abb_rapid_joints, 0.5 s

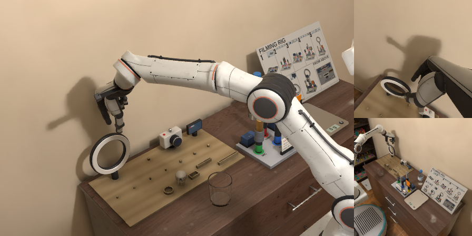R joints -24 37 57 -36 60 14, 802 283 1041, 2 -2 -100, 100 1 2, 25, tips 21 34 177, 21 99 178, 9 62 105, -14 57 94, -31 55 85. Torso joints 442. Base. Camera -320 829 1862, 67 -49 -55, -62 -78 -7
MoveAbsJ [-23.8,36.9,57.4,-35.6,60.3,14.4], vmax, fine, tool0;
g_MoveTo 25.0;
Set_thumb [21.2,34.0,176.9];
Set_index [21.2,99.2,178.3];
Set_middle [8.8,61.5,105.2];
Set_ring [-14.0,57.4,93.5];
Set_little [-30.6,55.0,85.0];
Set_torso [442.1];
Set_base [0.0,0.0,0.0];

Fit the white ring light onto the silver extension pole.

MoveAbsJ [-25.2,41.2,53.2,-36.0,60.0,16.5], vmax, fine, tool0;
g_MoveTo 24.8;
Set_thumb [21.1,34.2,177.0];
Set_index [20.8,98.7,178.2];
Set_middle [8.5,61.9,104.9];
Set_ring [-14.1,57.5,93.6];
Set_little [-30.4,55.0,85.1];
Set_base [0.0,-0.1,0.0];
